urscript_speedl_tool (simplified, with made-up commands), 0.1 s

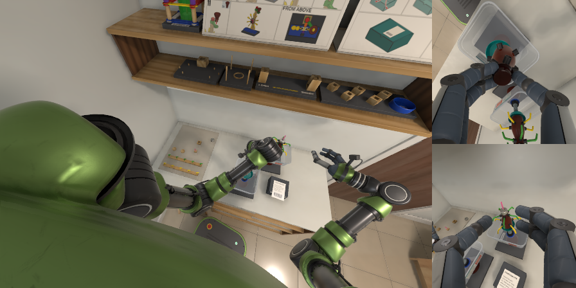R 465 564 323, -19 34 92, 98 12 16, 32, tips 0 -25 145, 12 24 147, -12 24 147. L 179 699 349, -1 100 -2, -32 2 95, 18, tips 0 20 146, 12 -16 146, -12 -15 146. Base. Camera 1019, 0 83 55, 100 0 0

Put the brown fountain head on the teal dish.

right: speedl(in_tool([0.000, 0.000, 0.000, 0.00, 0.00, 0.00]), a=5)
right: rq_move(189)
right: set_thumb([0.000, 0.000, 0.000])
right: set_index([0.000, 0.000, 0.000])
right: set_middle([0.000, 0.000, 0.000])
left: speedl(in_tool([0.002, -0.012, 0.002, -0.04, 0.00, 0.05]), a=5)
left: rq_move(247)
left: set_thumb([0.000, 0.000, 0.000])
left: set_index([0.000, 0.000, 0.000])
left: set_middle([0.000, 0.000, 0.000])
set_base([0.000, 0.000, 0.00])
